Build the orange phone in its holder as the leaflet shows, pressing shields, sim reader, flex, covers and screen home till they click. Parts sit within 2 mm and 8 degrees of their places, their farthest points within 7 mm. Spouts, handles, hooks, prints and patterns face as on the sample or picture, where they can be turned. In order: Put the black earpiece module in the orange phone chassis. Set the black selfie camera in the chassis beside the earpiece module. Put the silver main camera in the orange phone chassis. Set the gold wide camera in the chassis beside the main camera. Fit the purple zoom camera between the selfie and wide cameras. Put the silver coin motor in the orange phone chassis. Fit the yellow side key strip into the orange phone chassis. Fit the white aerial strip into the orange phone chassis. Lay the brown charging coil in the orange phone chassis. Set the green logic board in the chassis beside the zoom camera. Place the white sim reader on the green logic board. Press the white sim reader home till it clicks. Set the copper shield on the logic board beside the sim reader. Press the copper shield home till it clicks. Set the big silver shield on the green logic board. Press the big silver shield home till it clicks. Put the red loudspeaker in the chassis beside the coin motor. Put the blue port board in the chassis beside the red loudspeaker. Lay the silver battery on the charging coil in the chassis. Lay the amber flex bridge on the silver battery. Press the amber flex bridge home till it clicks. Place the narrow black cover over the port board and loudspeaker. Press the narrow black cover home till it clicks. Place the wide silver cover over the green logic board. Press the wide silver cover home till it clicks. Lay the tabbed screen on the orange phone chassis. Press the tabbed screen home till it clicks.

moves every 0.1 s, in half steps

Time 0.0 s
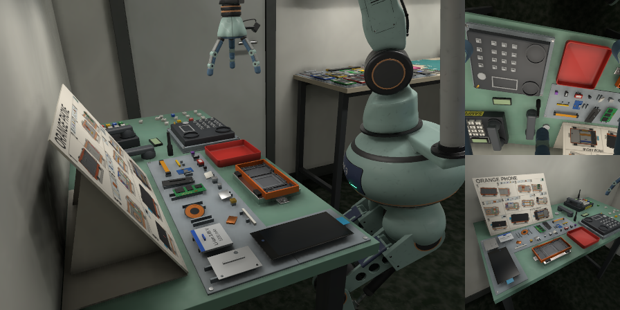C523 R498543521500600499505499400142t500418647i571541647m429541647e576454493

hold
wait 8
R502500502500502500500t500501500i499500500m501500500
R507502507500514500500t500512500i490494500m510494500
R511504515500528500500
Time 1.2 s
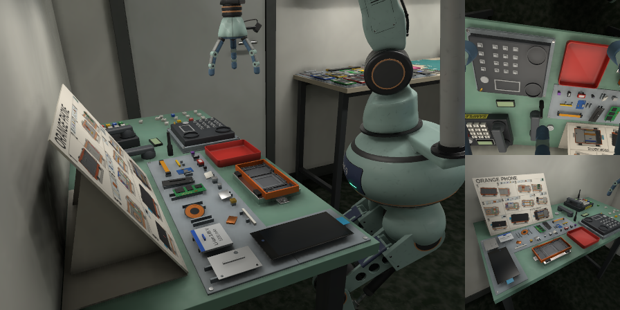C523 R499543522500600499498499400132t500426647i564537647m436537647e577454493

R518506522500534500500t500510499i491495499m509495499
R523508529500534500500t500507499i491495499m509495499
R523508529500534500500t500506500i490494500m510495500
R521506529500536498500t500505500i490494500m510494500
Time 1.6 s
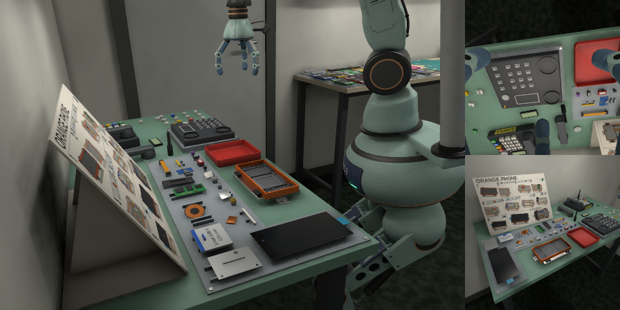C523 R504545528500600499471499404108t500436647i553530647m447531647e578454494

R518504522502534498500t500506500i489494500m511494500
R513504515502530500500t500507500i490494500m510494500
R506502509500520500500t500508500i490494499m510494499
Rt500509500i490494495m510494495
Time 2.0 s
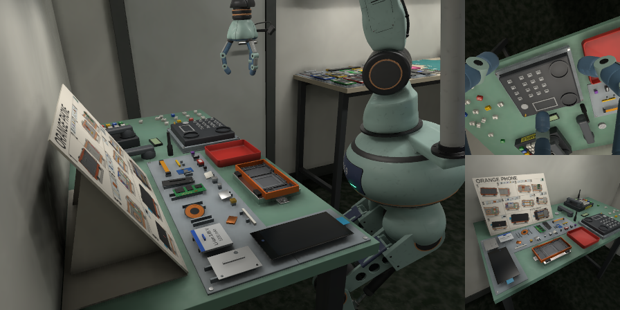C523 R506545531500600500454499411086t500443647i542524646m458524646e579454494

R500500500t500509500i490494491m510494491
Rt500509500i488493488m512493488
Rt500512495i490494491m510494491
Rt500512491i491495495m509494495
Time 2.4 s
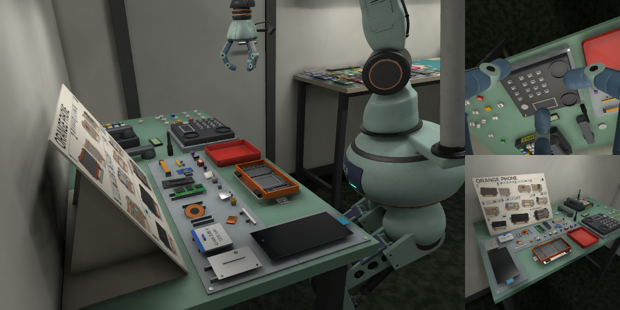C523 R506545531500600499454500411051t500459644i526515634m474515634e579454494

Rt500512488i492495498m508495498 B500500502
Rt500512491i495497499m505497499 B498504511
Rt500509495i495497500m505498500 B495509526
Rt500506498 B492514542
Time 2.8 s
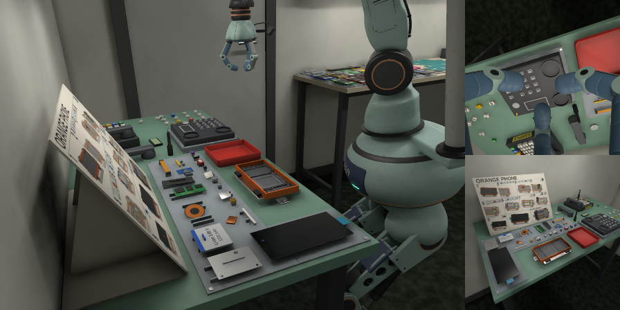C523 R506545527500600499458500409033t500472633i520511632m480511632e580454491

Rt500504499m502499500 B489518555
Rt500504500m501499500 B487520562
Rt500506500 B486521565
Rt500505498i495497497m505497497 B488520562
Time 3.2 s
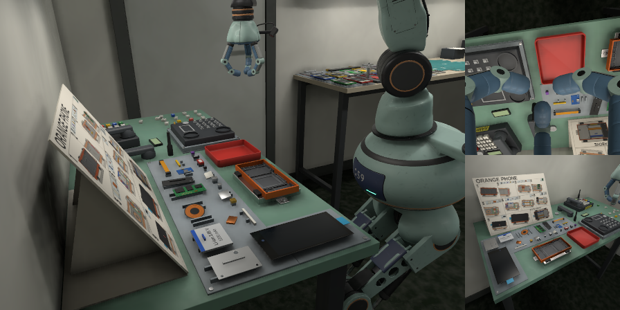C523 R507545502500600500475500403026t500478633i517510633m482510633e586454481

Rt500501500i499500500m501500500 B490518554
Rt500501501i501501501m499500501 B492514541
Rt500500501m498501501 B495508524
hold
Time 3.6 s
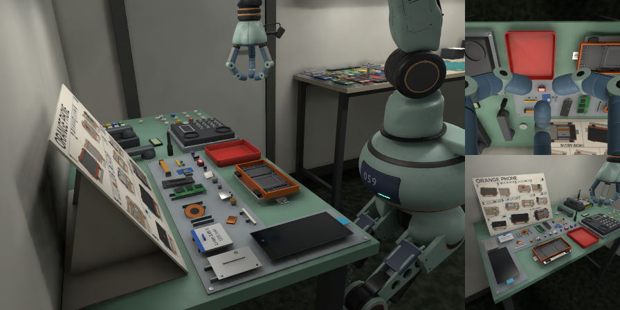C523 R511545484500600500488500401023t500480633i517510633m483510633e591454474

hold
R497502501
hold
hold
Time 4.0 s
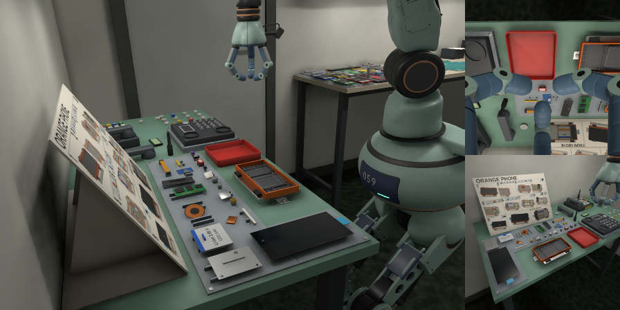C523 R510545484500600500487500401024t500480632i517510633m483510632e591454474

R500502500
R500512500e500512500
R500530500e498528499
R500544500e497538498
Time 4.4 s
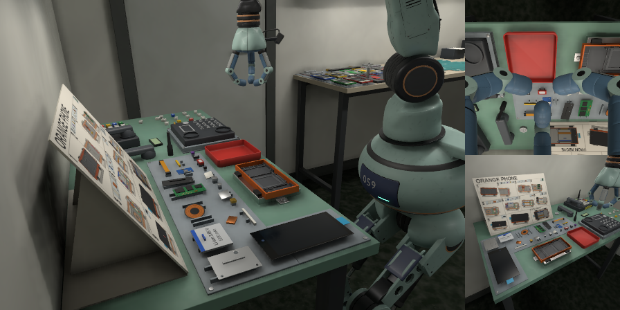C523 R510549484500600500487500401024t500480632i517510633m483510632e591456474

R500550500e494540499
R500548500e497540498
R500540500e499540497
R500538500e500540496
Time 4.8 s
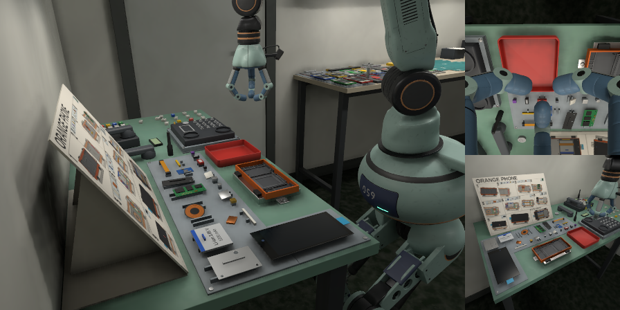C523 R510560484500600500487500401024t500480632i517510633m483510632e590465473

R500534500e501540494
R500518500e506534494
hold
R502498501
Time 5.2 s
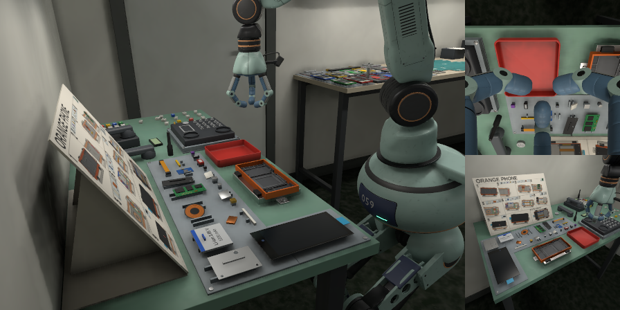C523 R510563484500600500488500401024t500480632i517510633m483510632e591472472

hold
hold
hold
R485502498501514498500t500502499i497498498m502499499
R470502496502530497500t500506497i492495495m508496496
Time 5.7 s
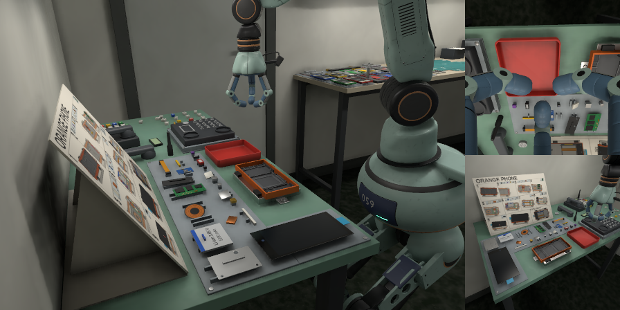C523 R509564484501600500483500401023t500480632i517510633m483510632e589472472

R454502495502534497500t500502499i497498498m503498499
R443500493502534497500t500506497i492496495m508495495
R432502492502534497500t500500501i499500500m501499500
R425502492504536498500t500505498i493496497m507496496
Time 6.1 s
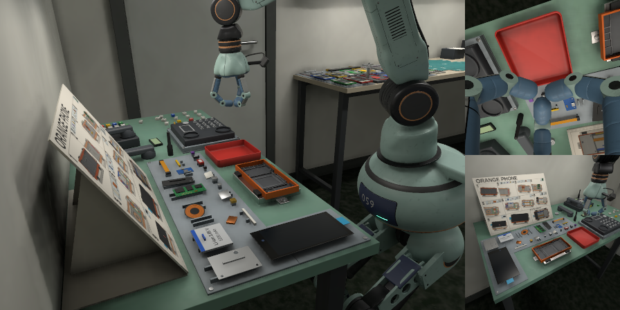C523 R497564483504600501458503409008t500486630i509506628m490505629e577477473

R425502492504534498500t500497503i505503504m495503504
R425502489504534498500
R426508490504534498500
R430516492505534499500
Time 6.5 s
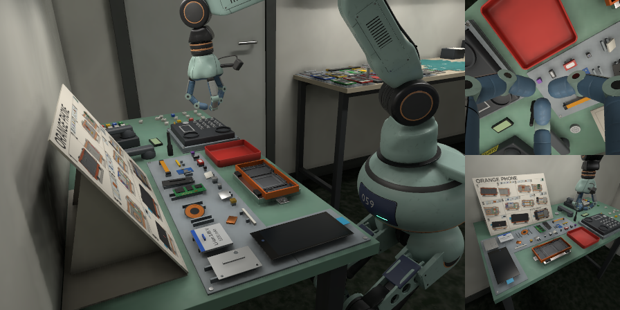C523 R480564481508600503435507424016t500483633i513508632m486508632e561486474

R449538495505534499500
R468560495505534499500
R483572497505532499500
R489574498504532500500
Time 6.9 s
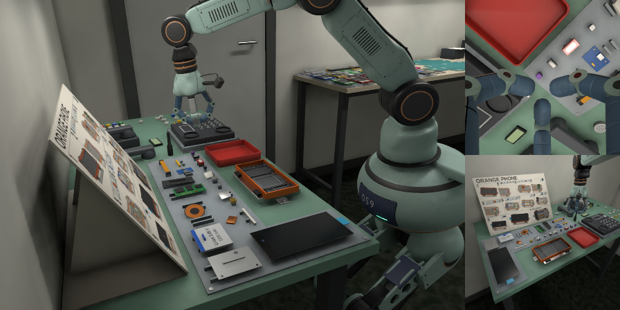C523 R472576480511599505418512443018t500483633i514509632m485508632e550495474

R494574499504532500500
R498568499504528498500
R498558499503516499500
R498544499
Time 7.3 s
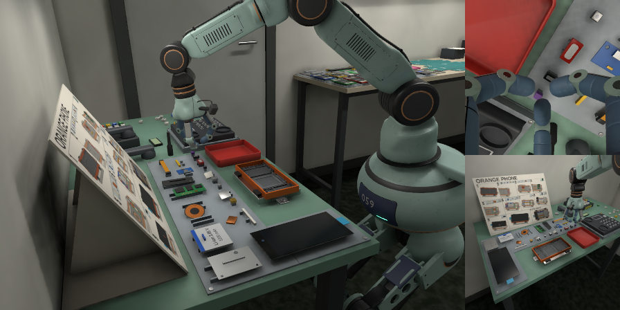C523 R471591480513599505409514461018t500483633i514509632m485508632e545500474

R502524501
R502508501
hold
hold
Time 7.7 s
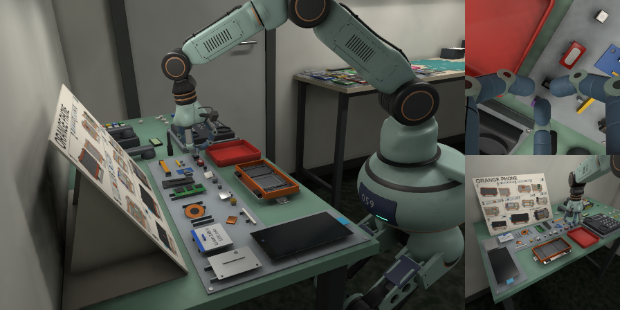C523 R471594480513599505409514461018t500483633i514509632m485508632e544501474

R500504500
R500510500
R500514500
R498516499
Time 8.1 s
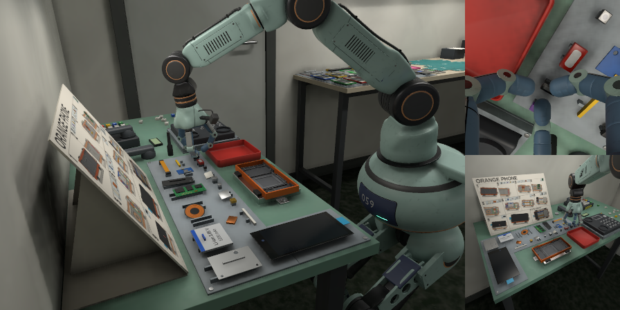C523 R471596480513599506409514461018t500483633i514509632m485508632e544501473

R500514500
R500510500
hold
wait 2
Rt500505500i496498500m504498500
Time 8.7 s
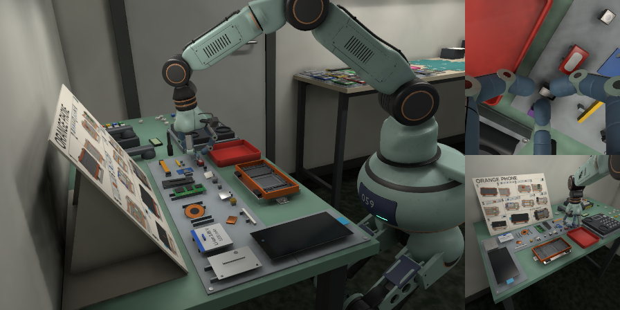C523 R471598480513599506409514461018t500483633i514509632m485508632e543502473

hold
Rt500501499i499499499m501500499
Rt500501499i499499499m501499499
hold
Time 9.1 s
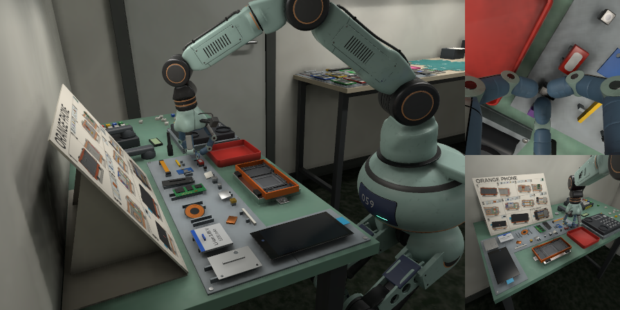C523 R471598480513599506409514461012t500486632i512507632m488507632e543502473

hold
R500492500
R499474497
R513462489503500502500
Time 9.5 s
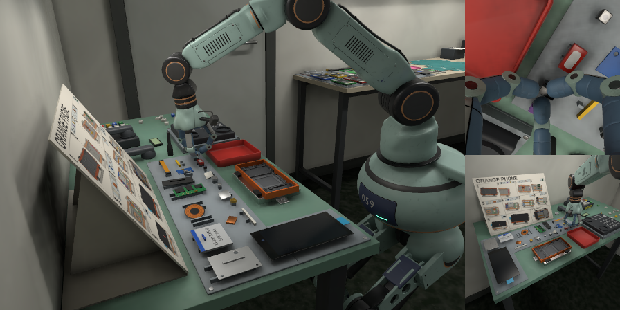C523 R471597480513599505409514461010t500487632i512507632m488506632e544501473

R541462476510500504500
R564474464513500506500
R576488460513500506500
R583496460514500504500
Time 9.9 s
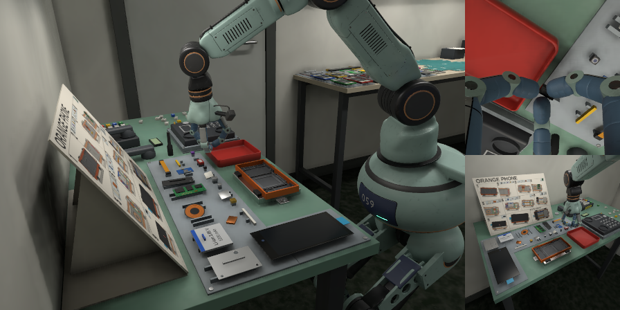C523 R483590473508599514408513462010t500487632i512507632m488506632e556490469

R586498459516500505500
R584498458513500506500
R583500460513500506500
R582500461514500504500
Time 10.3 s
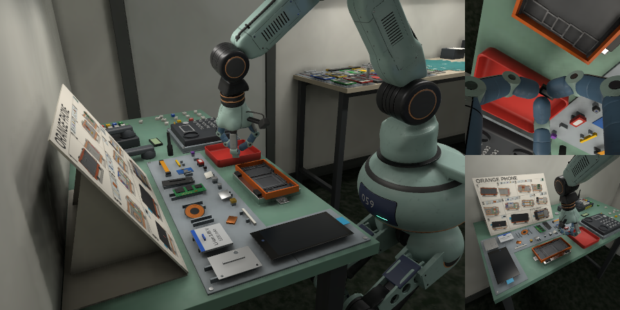C523 R502590464504597525408513464010t500487632i512507632m488506632e570481465

R577500463513500506500
R564504469511500505500
R545508476511500505500
R524510487508500502500
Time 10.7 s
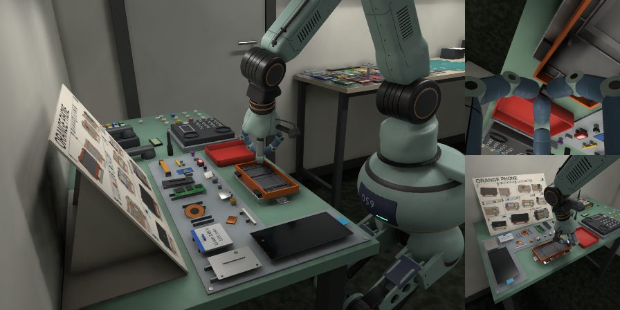C523 R516590457499594535407512465010t500487632i512507632m488506632e578477463

R510506495504500500500
hold
hold
Rt500498501
hold
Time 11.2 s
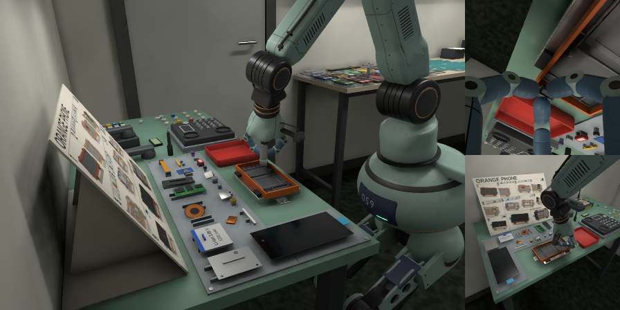C523 R517591457499593537407513465011t500487632i512507632m488506632e578478462

hold
Rt500498501
hold
Rt500498501
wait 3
R497502501505504499500
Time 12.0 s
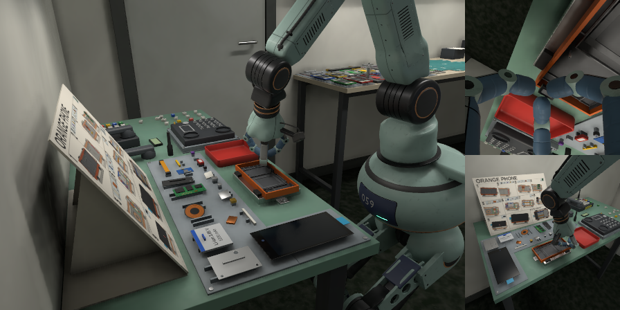C523 R517591457499593537407513466013t500484634i512507632m488506632e578478462

R497504501511506497500
R497512501
R500516500
R502516501
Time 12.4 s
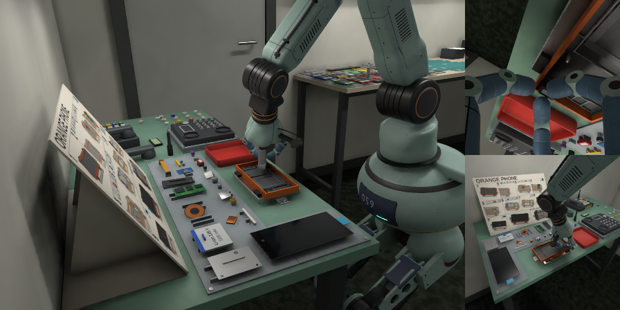C523 R517594457501591541406516469013t500484634i512507632m488506632e575480460

R500514500
hold
R500502500
hold
hold
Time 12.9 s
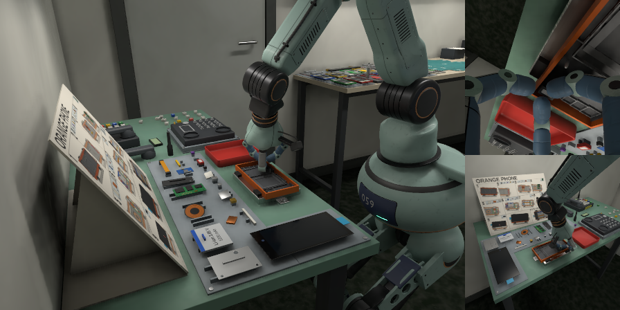C523 R517595457501591541406515469013t500484634i512507632m488506632e574480460

R500500500499498495500
R500500500498496492500
R498500499499498495500
hold
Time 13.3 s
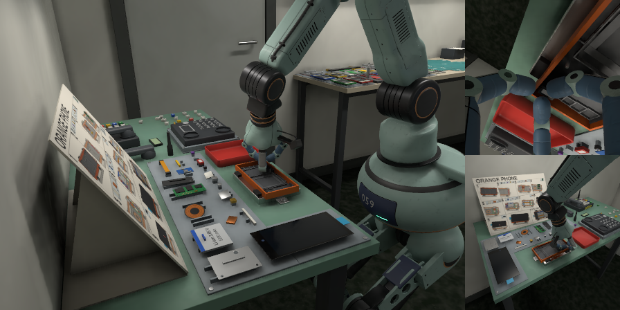C523 R517595457504592540408519467013t500484634i512507632m488506632e573481460

R500500500
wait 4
Ri499500500m501500500
Ri501500500m499500500
hold
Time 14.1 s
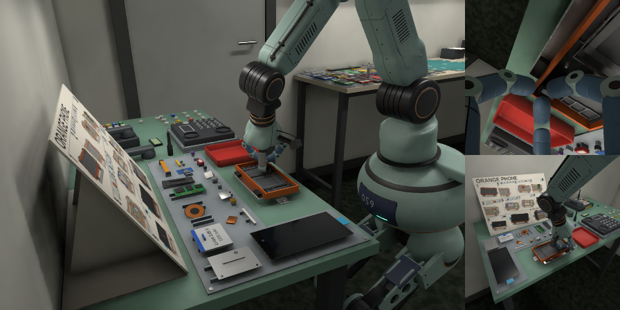C523 R517595457504592540408519467013t500483634i512507632m488506632e573481460

hold
Rt500501499m500501500
Ri500501500
R499500502t500500499i501501500m499501500
R500500504i501501501
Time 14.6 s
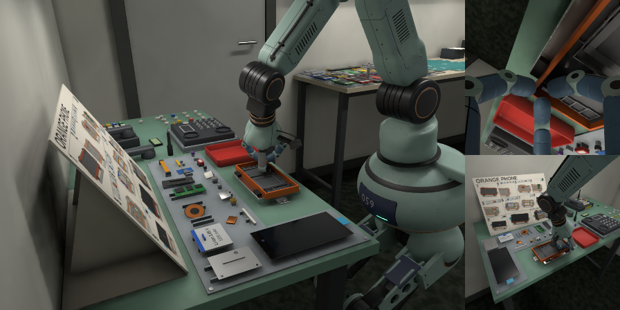C523 R517595457504592540408519467014t500484633i513507632m487507632e573481460

R498500508
R498500508
R498498508m500501501
R499498509m499501501
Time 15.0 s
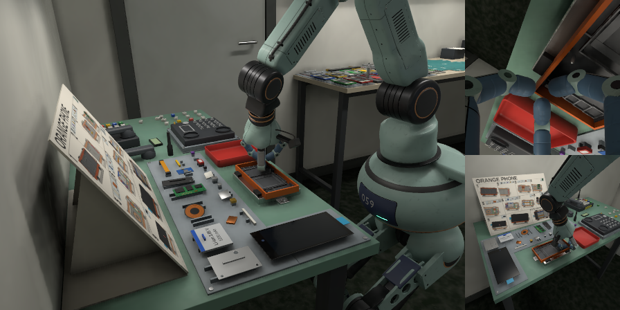C523 R516595459504592540408519467015t500484633i514508633m487507632e573480460

R499500509
hold
hold
R495484501499504502500t500499500i502501500m499501500
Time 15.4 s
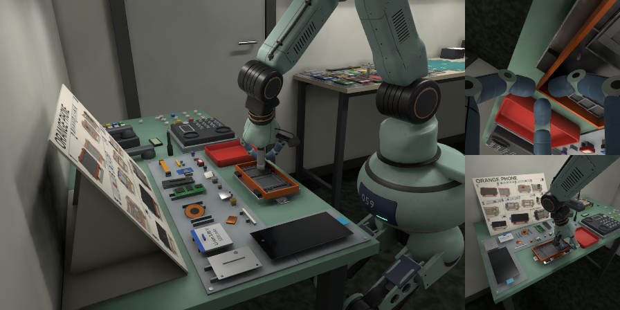C523 R516595460504592540408519467016t500484633i514507633m486508632e573480461

R483470501495508504500
R458474503492514509500i501501500
R434484504487522513500
R420494505487524513500
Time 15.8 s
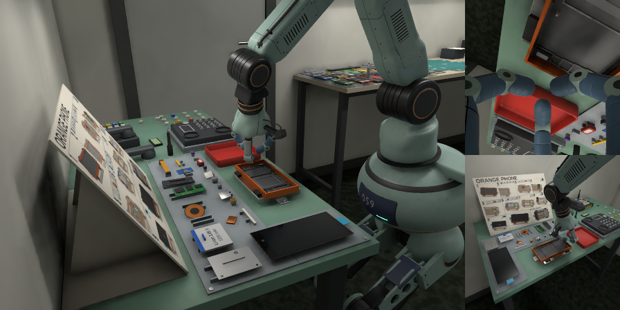C523 R507590460503594534403511477018t500483633i515509633m485509633e572480462

R415498504487524513500
R412500505484526514500
R412500505484526514500
R417504506485524512500
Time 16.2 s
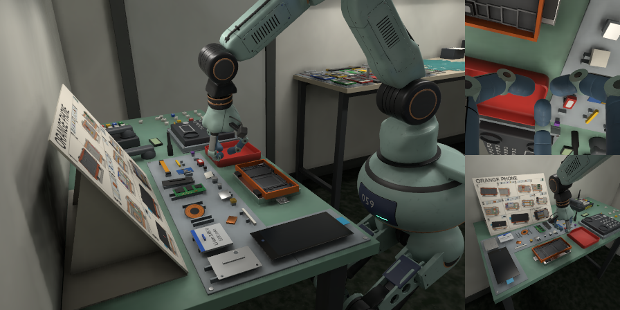C523 R488590461499597523400500495018t500483633i515509633m485509633e563486463

R427510505485524512500
R453518504487522511500
R477524503489518507500
R493518500492510505500
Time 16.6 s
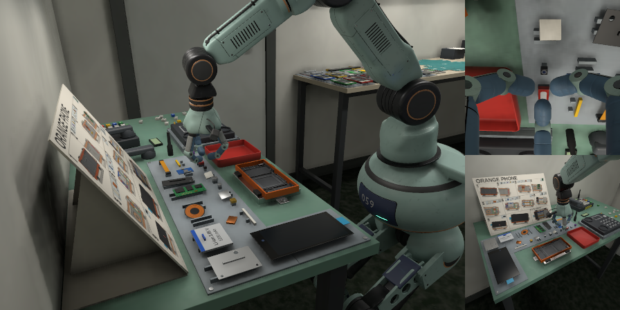C523 R477593462496599514401494512018t500483633i515509633m485509633e556491465

hold
hold
hold
R500504500
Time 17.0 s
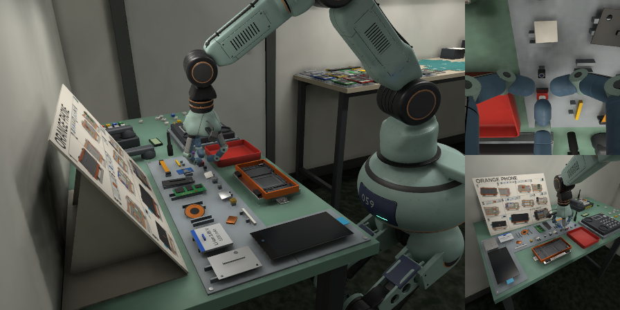C523 R477594462495599512401493514018t500483633i515509633m485509633e556491465

R500510500500498500500
R502514501
R502514501500498500500
R500512500
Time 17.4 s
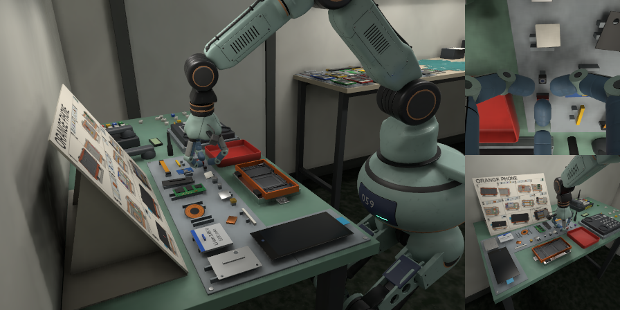C523 R477597462495599512401493512018t500483633i515509633m485509633e555492465

R500510500
hold
hold
hold
R499500497
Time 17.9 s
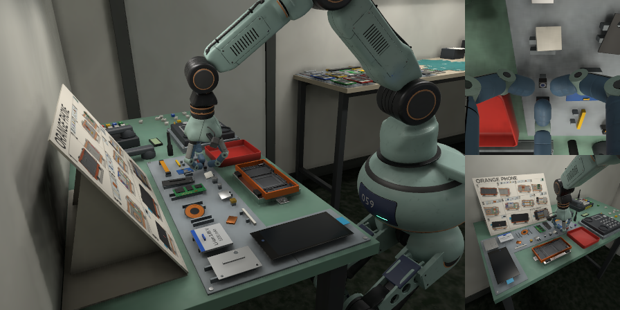C523 R477598462495599512401493512018t500483633i515509633m485509633e554492465

hold
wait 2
Rt500505500i496497500m504497500
hold
Rt500505500i496497500m504497500
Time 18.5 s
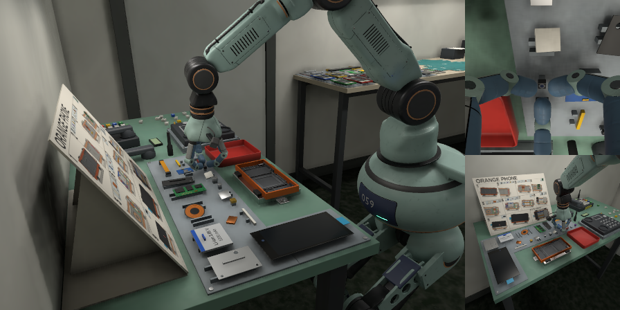C523 R477598461495599512401493512012t500486633i512507633m488507633e554492465

Rt500501499i498499499m502499499
hold
Rt500501499i498499498m501500499
Ri499499499
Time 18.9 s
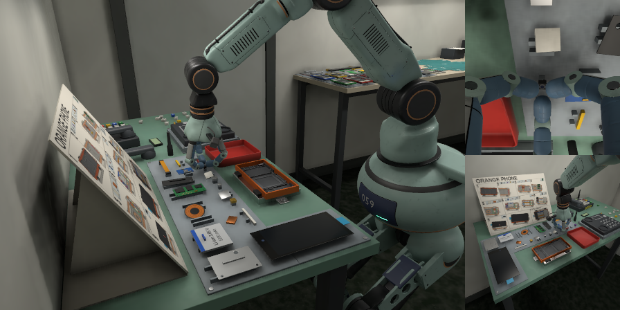C523 R477598461495599512401493512009t500487632i511506632m490506632e554492465

hold
R503490499
R508472495
R526462492502500497500
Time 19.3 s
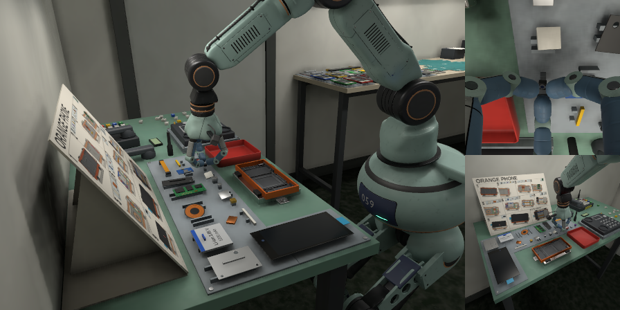C523 R478595461495599512401493512008t500488632i511507632m490506632e556491465

R555464491504500493500
R576476490504500493500
R590490491502500492500
R594498492504500490500
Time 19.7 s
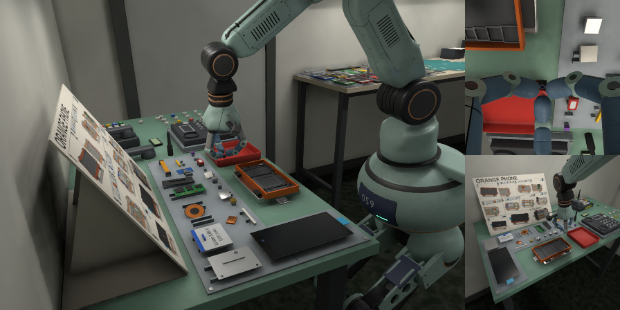C523 R493590459499599515401497512008t500488632i511507632m490506632e567483465

R591500493505500489500
R574504494504500490500
R551512496504500490500
R525514497
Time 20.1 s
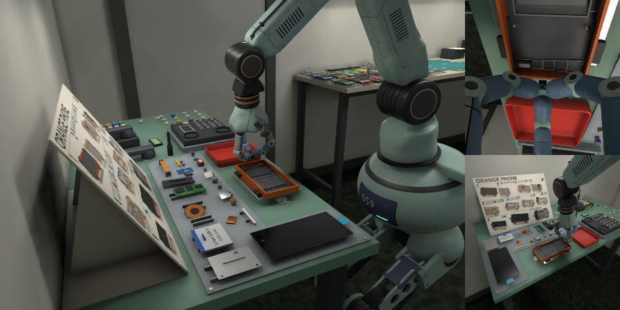C523 R510591458505598518401503512008t500488632i511507632m490506632e574479465

R508508498
hold
hold
hold
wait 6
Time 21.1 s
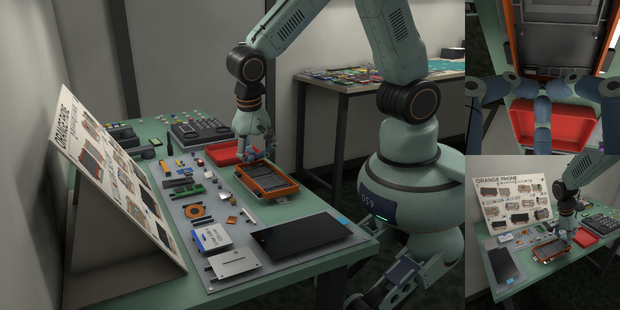C523 R511592457507598518401505512008t500488632i511507632m490506632e574479465

hold
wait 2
R500502500500494493500
R501506498501488487500
R500512500502490492500
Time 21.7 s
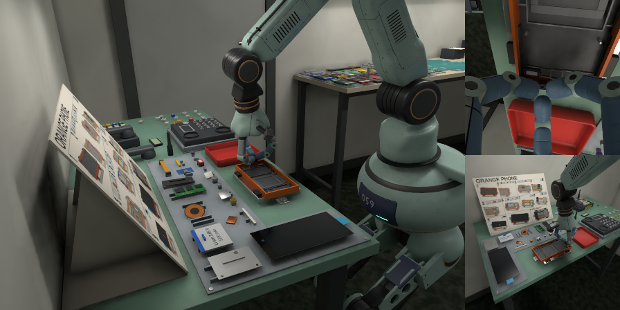C523 R511593457511598519401510506008t500488632i511507632m490506632e572480464

R500516500
R500514500
R500512500
hold
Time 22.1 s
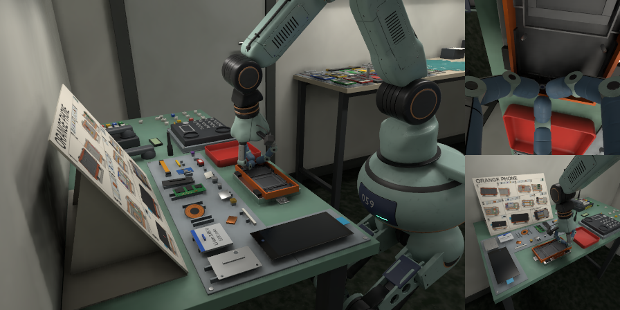C523 R511596457511597520401510506008t500488632i511507632m490506632e570481463

hold
Rm501499500
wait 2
R501500498
R502500497
R502502497
hold
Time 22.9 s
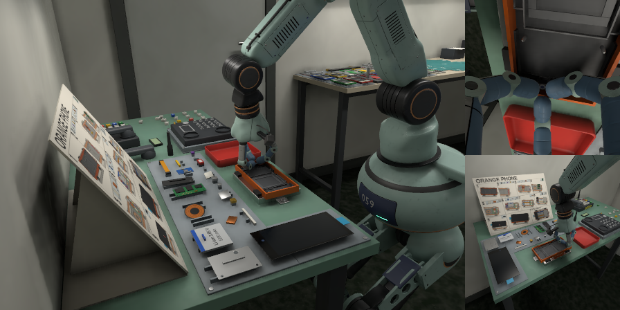C523 R511596457511597520401510506009t500488632i511507632m490506632e570481463

hold
R501500498m501500500
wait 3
R502496497
R501494494m501499500
R500494496
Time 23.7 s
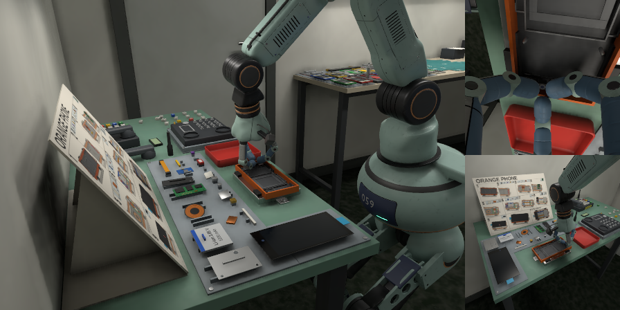C523 R511595456511597520401510506010t500488632i511507632m488507634e571481463

hold
hold
hold
R497500501
R496500502
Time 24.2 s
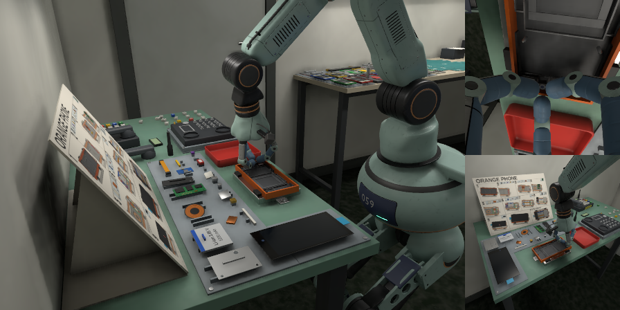C523 R511594456511597520401510506010t500488632i511507632m488507634e571481463

Rm501500500
Rm501500500
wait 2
R499500502500500496500m501500500
R499500502501500494500
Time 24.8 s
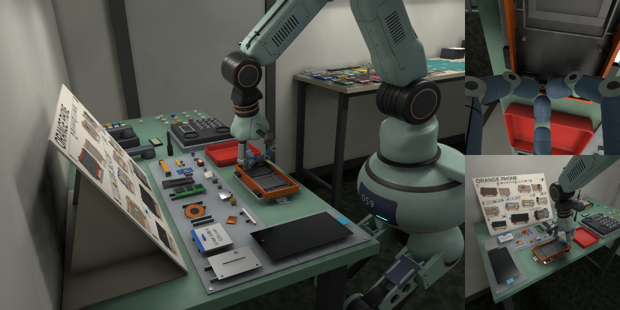C523 R511594457511597520401511506009t500488632i511507632m489506634e570482463

hold
hold
hold
Rt500501500i500499500
